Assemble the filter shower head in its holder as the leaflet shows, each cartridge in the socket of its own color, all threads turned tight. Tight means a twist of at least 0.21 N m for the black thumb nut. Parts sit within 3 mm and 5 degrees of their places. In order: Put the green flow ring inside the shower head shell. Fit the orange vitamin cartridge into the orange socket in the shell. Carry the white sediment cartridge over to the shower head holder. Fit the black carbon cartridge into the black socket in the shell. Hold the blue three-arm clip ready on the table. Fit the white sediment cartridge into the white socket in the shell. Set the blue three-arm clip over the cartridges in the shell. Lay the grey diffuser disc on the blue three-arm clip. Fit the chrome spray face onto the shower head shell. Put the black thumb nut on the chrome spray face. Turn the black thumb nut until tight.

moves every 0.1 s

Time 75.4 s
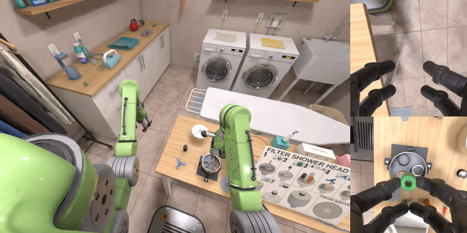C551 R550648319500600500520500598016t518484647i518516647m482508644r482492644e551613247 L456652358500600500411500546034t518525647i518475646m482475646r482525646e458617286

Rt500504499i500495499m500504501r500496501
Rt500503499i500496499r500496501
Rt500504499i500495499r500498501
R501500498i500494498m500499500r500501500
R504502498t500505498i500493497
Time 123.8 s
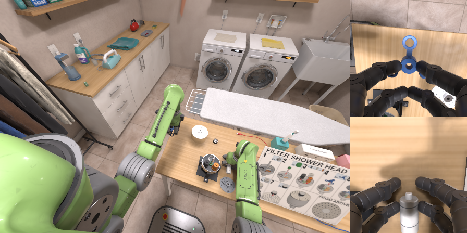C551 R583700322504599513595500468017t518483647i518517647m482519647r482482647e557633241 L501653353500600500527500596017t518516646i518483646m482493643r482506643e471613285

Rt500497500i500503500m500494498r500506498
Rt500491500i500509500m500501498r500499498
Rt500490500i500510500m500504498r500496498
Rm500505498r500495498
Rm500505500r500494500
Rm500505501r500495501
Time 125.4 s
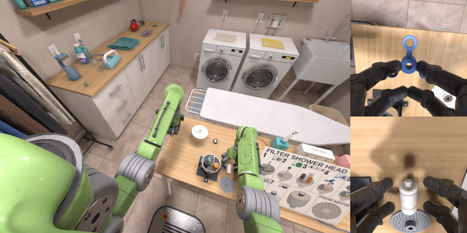C551 R582698319491596472595500468038t518473647i518527647m482527647r482473647e563624261 L501653353500600500527500596017t518516646i518483646m482493643r482506643e470613285

R498497496475500508500
R499498497478500507500e517477553
R500499498482500506500
R500501499485500505500
R500500500490500504500
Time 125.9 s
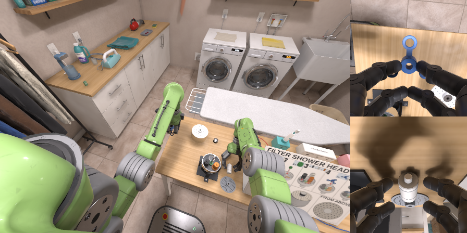C551 R581697317480578440595500468038t518473647i518527647m482527647r482473647e572610288 L501651352500600500527500596017t518516646i518483646m482493643r482506643e470612285

R499499497493500502500
R499497495496500501500
hold
hold
R499499498
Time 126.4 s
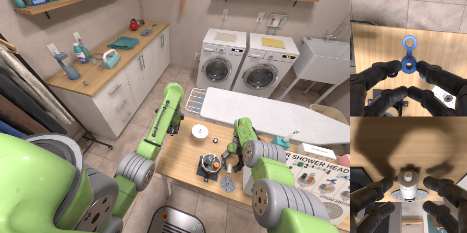C551 R581696316479574437595500468038t518473647i518527647m482527647r482473647e574607294 L501652352500600500527500596017t518516646i518483646m482493643r482506643e470612285

hold
hold
Re499505498 Le501499502
hold
Rt500504500i500496500m500496500r500503500
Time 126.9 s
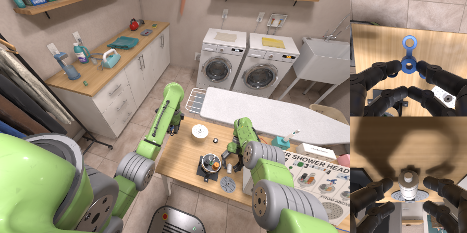C551 R581696316479574437595500468038t518473647i518527647m482527647r482473647e574609293 L501652352500600500527500596017t518516646i518483646m482493643r482506643e470612285

Rt500505500i500494500m500491500r500509500
Rt500505500m500495500r500506500
Rt500505500i500494500m500495500r500505500
Rt500505500i500495500m500496500r500504500
Rt500503499i500495499m500495499r500504499
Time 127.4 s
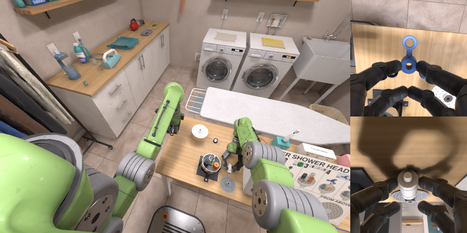C551 R581696316479574437595500468024t518480647i518520647m482519647r482481647e574609293 L501652352500600500527500596017t518516646i518483646m482493643r482506643e470612285

Rt500507497i500489496m500488496r500511496
Rt500512495i500482492m500483493r500517493
R500498498t500513495i500480492m500483493r500517493
R500495500503500499500t500514495i500480492m500488495r500512495
R501489501506500498500r500508497
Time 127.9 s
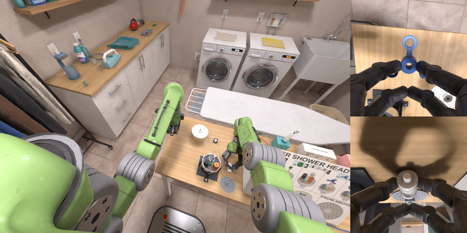C551 R581695317479576439595500468020t518482646i518518646m482506642r482494642e573609292 L501652352500600500527500596017t518516646i518483646m482493643r482506643e470612284

R500482499509500497500i500481493m500493497r500507498
R501476500513500496500t500512496i500482494m500494498r500506498e488516461
R501478505517500494500i500483494m500495498r500505498
R503484511521501493500t500510497i500485495m500497499r500503499
R504491518524501492500t500509497i500487496m500499500r500501500e489516467
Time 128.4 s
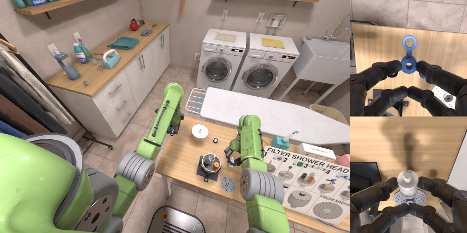C551 R583687322488593465595500468021t518481646i518518646m482506643r482494642e567616273 L501652352500600500527500596017t518516646i518483646m482493643r482506643e470612285

R505498523526501491500t500508497i500489496m500501500r500499500
R505502526528501491500t500506498i500491497m500502501r500498501
R505503526528501491500t500505498i500492497m500503501r500497501
R506503527529501490500r500497501
R506504527529501490500
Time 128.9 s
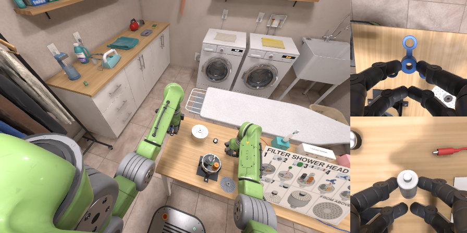C551 R586688335503600508594500466021t518481646i518518646m482509644r482491644e561628256 L501652352500600500527500596017t518516646i518483646m482493643r482506643e470612285

R505504527530501490500t500507498i500491497m500499500r500501500
R505504528530501489500t500509497i500488496m500496499r500504499
R506505529530501489500t500510497i500486495m500494498r500506498
R506505530529501490500i500487496m500496499r500503499
R505508526525501491500t500508498i500489497m500500499r500500499
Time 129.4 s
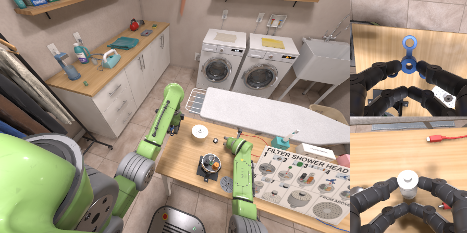C551 R591691354523578559593500464021t518482646i518518646m482507643r482493643e556638243 L501652353500600500527500596017t518516646i518483646m482493643r482506643e471612285

R504511519520501493500t500506498i500491497m500502500r500498500
R502512511513500496500t500504498i500493497m500504501r500496501
R500511504t500504499i500494498m500505502r500495502
R500509500502500499500
R500505499t500508498i500490497m500498500r500502500
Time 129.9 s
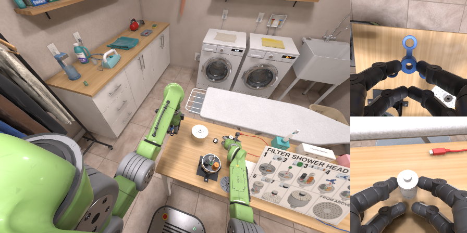C551 R592696358527567569593500463022t518481647i518518646m482511645r482488645e556641241 L501652353500600500527500596017t518516646i518483646m482493643r482506643e470612285

R499502499t500509497i500488496m500494498r500506498
hold
Rt500507497i500490497m500499499r500502499
Rt500505498i500492498m500503501r500497501
Rt500504499i500494499
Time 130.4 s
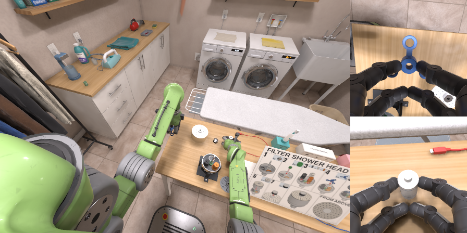C551 R592696358527567569593500464022t518481646i518519647m482508644r482491643e556642241 L501652353500600500527500596017t518516646i518483646m482493643r482506643e470612285

R500500499t500502500i500497500m500501501r500499501
Rt500500501i500500499m500498499r500502499
R500500499t500499500i500501499m500499499r500501499
Rt500499499i500501499m500500499r500499499
Rt500498499i500502500m500502500r500497500
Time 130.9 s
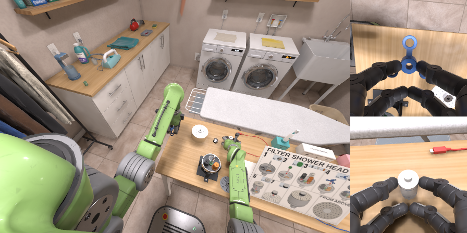C551 R592697358527567569593500464025t518480647i518521646m482508643r482491643e556642241 L501652353500600500527500596017t518516646i518483646m482493643r482506643e470612285

Rt500496499i500504500m500504500r500496500
R500499499498500501500t500494500i500506500m500513502r500488502
R500498499495500502500t500496500i500504500m500514503r500487503
R500496500489500504500m500512503r500489503
R500495500482500506500m500507502r500493502
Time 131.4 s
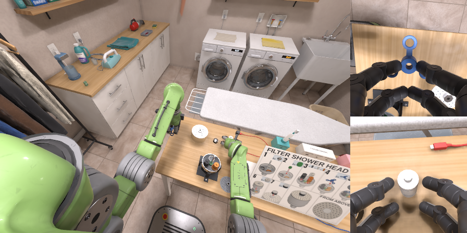C551 R592696358524575561593500464035t518474646i518525647m482523646r482478646e557640244 L501652353500600500527500596017t518516646i518483646m482493643r482506643e471612285

R500494501479500508500
R500494500477500509500m500502500
R500493500476500509500
R500492501475500509500r500499500
R501493502475500510500
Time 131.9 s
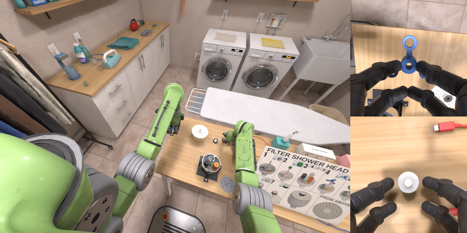C551 R592694358512595530593500464035t518474646i518525647m482525646r482475647e563630265 L501652352500600500527500596017t518516646i518483646m482493643r482506643e470612285

R501493502476500509500
R501494501481500507500
R500495500487500505500
R500497499493500503500
R499497498497500501500
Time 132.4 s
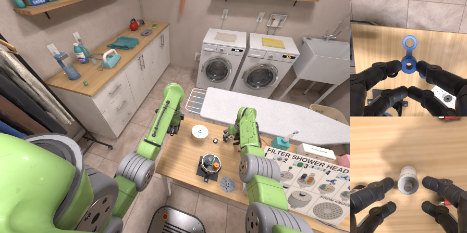C551 R592693358500600500593500464035t518474646i518525647m482525646r482475647e569615284 L501652352500600500527500596017t518516646i518483646m482493643r482506643e470612284

hold
hold
R500499500t500501500i500499500m500499500r500501500
R501499501t500505500i500495500m500496500r500505500
hold
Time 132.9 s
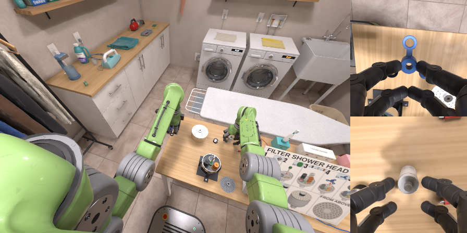C551 R592692358500600500593500464030t518477646i518523647m482523646r482477647e570614285 L501652352500600500527500596017t518516646i518483646m482493643r482506643e470612285

Rt500505500i500495500m500496500r500505500
Rt500505500i500495500m500496500r500505500
Rm500496500
Rt500503499i500495499m500496499r500505499
R499498499t500507497i500487495m500489496r500511496
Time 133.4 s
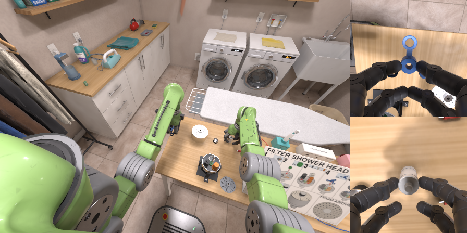C551 R592692358500600500593500464023t518481647i518520647m482518646r482483646e570614285 L501652352500600500527500596017t518516646i518483646m482493643r482506643e470612285

R499493499500501500500t500512495i500480492m500483493r500517493
R497487497500504500500t500513495r500515493
R492483492500516500500t500515495i500480492m500489496r500511495
R485481487500529500500t500514495i500481493m500494498r500506498
R480481484500538500500t500512496i500482494m500496499r500504499
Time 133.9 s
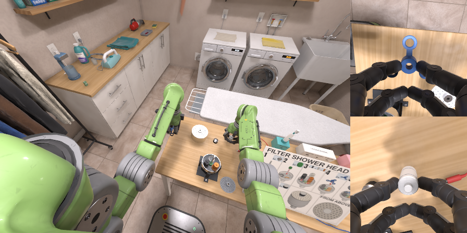C551 R588685355500600501578500438020t518482646i518518646m482506642r482494642e567616281 L501652352500600500527500596017t518516646i518483646m482493643r482506643e470612284

R478483482500543500500t500511496i500484494m500498499r500502499
R478485482499544500500t500509497i500487495m500500501r500501500
R478485483499544501500t500507497i500489496m500502501r500498501
R478485483499545501500t500506498i500491497m500504501r500497501
R478485482499545500500t500505498i500492497m500504501r500496501
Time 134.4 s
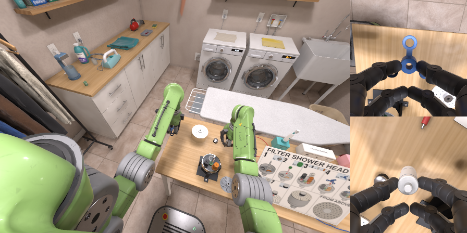C551 R576677346500600501510501400021t518481646i518518646m482509643r482492643e561622271 L501652352500600500527500596017t518516646i518483646m482493643r482506643e470612285

R477484482499544500500i500493498m500504501r500496501
R477484482499544501500t500507498i500491497m500501500r500499500
R478485482499545501500t500509497i500487496m500496499r500504499
R478485482499545500500t500511497i500485495m500493498r500507498
R478485482499544500500t500511496
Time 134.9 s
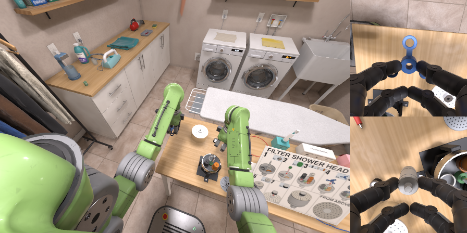C551 R565669337500600501435501424021t518482647i518518646m482508643r482494643e556625263 L501652352500600500527500596017t518516646i518483646m482493643r482506643e471612285

R478485483499544501500t500510496i500486495m500498499r500502499
R478485483499545501500t500507498i500489497m500502501r500498501
R478486483499543500500t500505498i500492497m500504501r500496501
R482494486499535500500t500504499i500493498m500506502r500494502
R488503490499525501500t500504499i500495499m500506502r500494502
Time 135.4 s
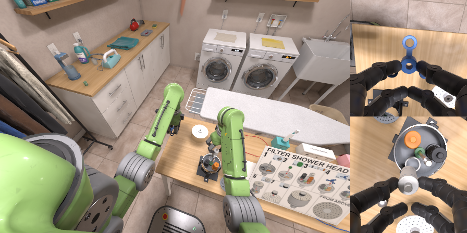C551 R554663330500600501401500486022t518481647i518519647m482512644r482490644e553627257 L501652353500600500527500596017t518516646i518483646m482493643r482506643e471612285

R494509494499513501500
R498509497t500506498i500492498m500499500r500500501
R499505499m500498499r500501499
Rt500505498m500499499
Rt500504498i500493497m500501500r500500499
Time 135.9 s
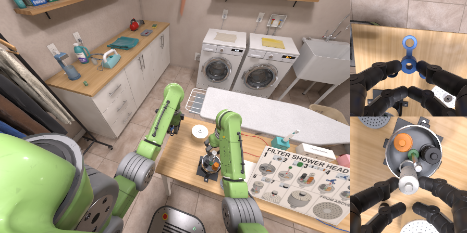C551 R553666329500600500400500493022t518482647i518519647m482512644r482489644e552630256 L501652352500600500527500596017t518516646i518483646m482493643r482506643e470612285

Ri500493498r500499501
R500500498t500506498i500490497m500498500r500502500
R501506499t500510497i500486495m500493498r500506498
R501511499t500512496i500484494m500490496r500510496e500504499
R500513499m500493497r500507497e500504498
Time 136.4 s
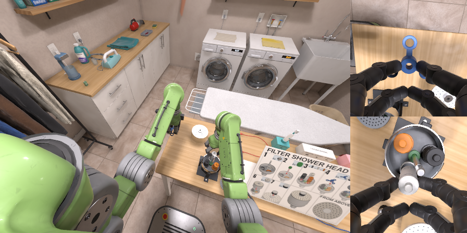C551 R553670329500600500400500493021t518482646i518519647m482507643r482494643e552631256 L501652352500600500527500596017t518516646i518483646m482493643r482506643e471612285

R500513499t500509497i500486496m500499500r500502500
R500511499t500507498i500489497m500502501r500498501
R500508499t500505499i500492498m500504502r500496502
R500508499t500504499i500493498m500505502r500495502
R500508499i500495498m500506502r500494502
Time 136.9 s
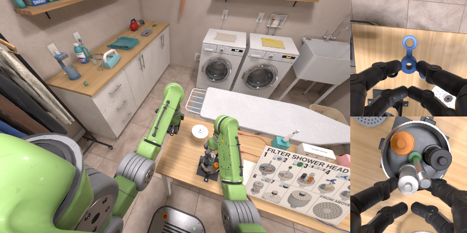C551 R553675329500600500400500493022t518481647i518519647m482511645r482490645e552633255 L501652352500600500527500596017t518516646i518483646m482493643r482506643e471612285

Rt500504499
Rt500503499i500496499m500504501r500496501
Ri500496499
R499500499i500495499
Ri500496499m500499500r500501500
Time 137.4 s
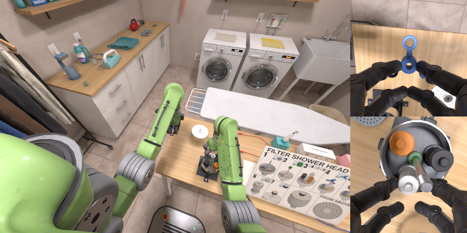C551 R553676329500600500400500493022t518481647i518519647m482515646r482486646e552634255 L501652353500600500527500596017t518516646i518483646m482493643r482506643e471612285

Rt500501500i500498500m500499500r500501500
Rt500499500i500501500m500500499r500500499
Rt500498500i500502500m500502500r500498500
Rt500498500i500502500m500503500r500497500
Rt500497500i500503500m500504501r500496501
Rt500495500i500505500m500507501r500492501
Rm500507501r500492501
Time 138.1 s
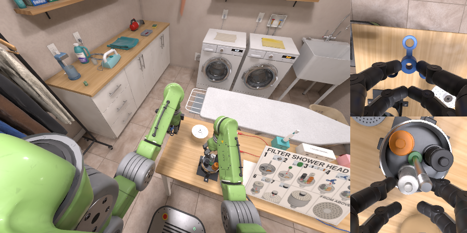C551 R553676329500600500400500493032t518476647i518524647m482520646r482481646e552634254 L501652352500600500527500596017t518516646i518483646m482493643r482506643e471612285

Ri500503499m500506500r500493500
Rm500504500r500496500
Rr500497500
hold
R500499499500501500500
R500499499500502500500
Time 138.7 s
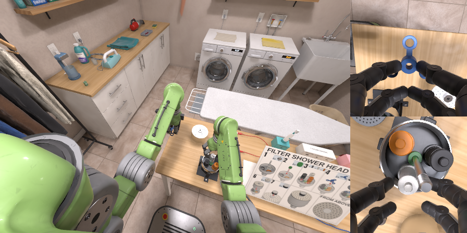C551 R553676329500600500400500493036t518474647i518526646m482525646r482475646e552634255 L501652352500600500527500596017t518516646i518483646m482493643r482506643e471612285

R500498499500502500500t500500499
R500498498500503500500
R500497498500503500500
R500491499
R501483500 L501499498
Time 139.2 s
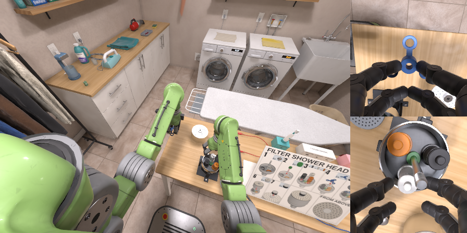C551 R553674329500600500400500498036t518474646i518526646m482525646r482475646e552633255 L501652352500600500527500596017t518516646i518483646m482493643r482506643e471612285

R504470500 L505499496500499500500
R511461502 L511500492500497500500
R526462506 L522500485500495500500
R541470510 L533499479500492500500
R550479513 L541499475500490500500
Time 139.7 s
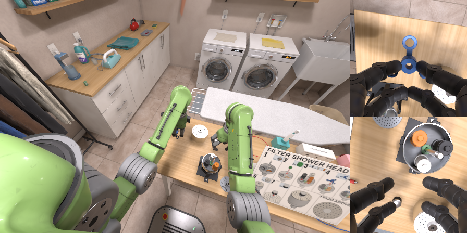C551 R564658332499600500400499498036t518474646i518526646m482525646r482475646e556622260 L510652347500600500520500598017t518516646i518483646m482493643r482506643e473611283

R553485513 L545500473500489500500
R554488513500499499500 L546500472500489500500
R554488514 L545499471500489499500
R553488514 L544499471500489499500
R553487513 L544499471500489499500
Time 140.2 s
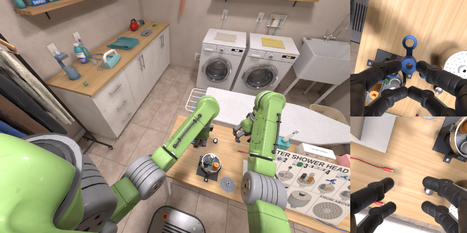C551 R592651339499600499400499497036t518474646i518526646m482525646r482475646e568614271 L533652332499600501500499600017t518516646i518483646m482493643r482506643e480608279

R553487513 L545499472500489499500
R553488514 L543499473499490499500
R551489513501499499500 L537499477499491499500
R545489512 L527500482500493499500
R532491509 L514503489500496499500
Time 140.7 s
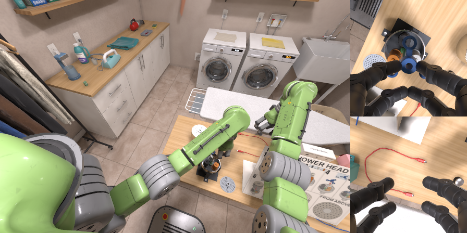C551 R619645346499600499400499496036t518474646i518526646m482525646r482475646e583603282 L554652320499600500482499598017t518516646i518483646m482493643r482506643e489604278

R519494505 L504506495
R507496502
R500497500
hold
hold
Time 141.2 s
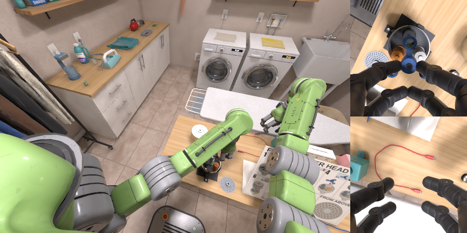C551 R625644348500600500400500496036t518474646i518526646m482525646r482475646e586601284 L555654319500600500481500598017t518516646i518483646m482493643r482506643e491605278

hold
hold
hold
R497499499
R497499499
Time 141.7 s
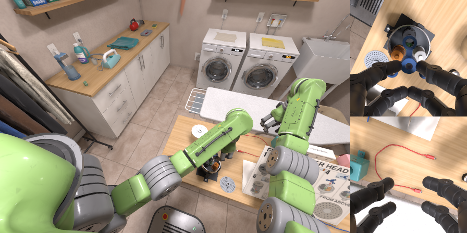C551 R625644348500600500400500496036t518474646i518526646m482525646r482475646e586601284 L555654319500600500481500598017t518516646i518483646m482493643r482506643e490605278

hold
hold
hold
L499503499500499500500
L499506499
L498506499
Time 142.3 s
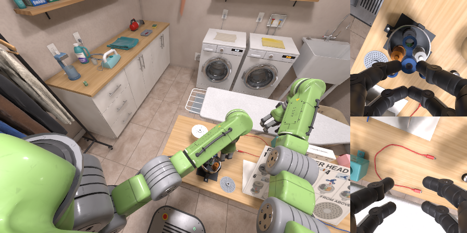C551 R625644348500600500400500496036t518474646i518526646m482525646r482475646e586601284 L555655319500600500480500598017t518516646i518483646m482493643r482506643e490605278

L498505500
L499505500
L499504499
hold
hold
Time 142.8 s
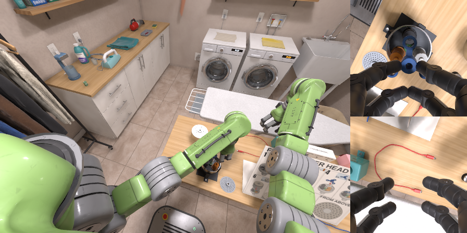C551 R625644348500600500400500496036t518474646i518526646m482525646r482475646e586601284 L555658319500600500480500598017t518516646i518483646m482493643r482506643e490607278

hold
L498506499
L498514499
L499522499
L499525500
L499520500
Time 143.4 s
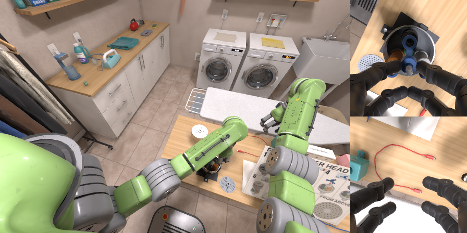C551 R625644348500600500400500496036t518474646i518526646m482525646r482475646e586601284 L555666319500600500480500598017t518516646i518483646m482493643r482506643e490611278

L498513499
L498508499
L498507499
hold
hold
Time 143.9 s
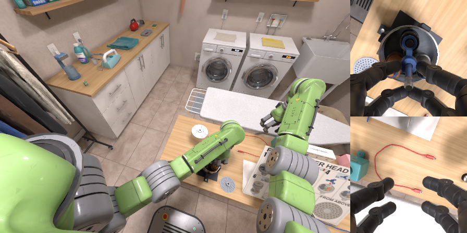C551 R625644348500600500400500496036t518474646i518526646m482525646r482475646e586601284 L555671319500600500481500598017t518516646i518483646m482493643r482506643e490613278

hold
Rt500502500i500498500m500498500r500502500 L499499499500501500500t500493498i500512496m500504499r500497499
Ri500497500m500497500r500503500 L499499499500502500500t500498500i500504499m500501500r500499500
Rt500506499i500490498m500491498r500509498 L499498499500503500500t500501500i500499500m500499500r500501500
Rt500501500i500499500m500499500r500501500 L498497499500503500500r500501500
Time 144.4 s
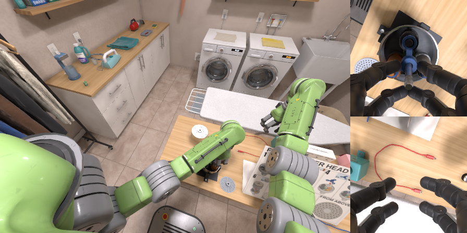C551 R625644348500600500400500496030t518477646i518523646m482522646r482478646e586601284 L555671319500600500483500599019t518518647i518483647m482492644r482506644e490613278

Rt500505499i500492498m500493498r500507498 L498492500t500501500i500498500m500498500r500502500
R498498499t500499501i500503501m500503501r500497501 L498484500t500502500i500498500m500497500r500503500
R497492499 L499470499t500505500i500495500m500492501r500508501
R494487498500502500500 L496460499t500504500i500496500m500490502r500511502
R479488495500508500500 L485458502500501500500i500498500m500490502r500511502
